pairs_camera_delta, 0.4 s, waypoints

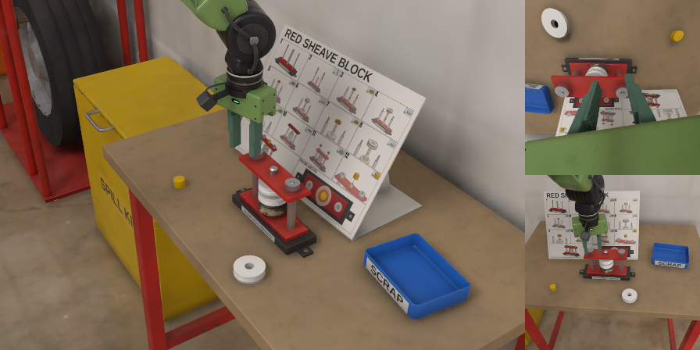R -33 -47 1293, -1 82 57, -75 -38 54, 39. Base. Camera 857, 1 -82 -57

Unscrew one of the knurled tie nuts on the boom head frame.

position x=+68 y=+27 z=-45 rotation rx=+0.0 ry=+13.3 rz=+8.8 | base forward=+0 left=+0 turn_left=+0.0
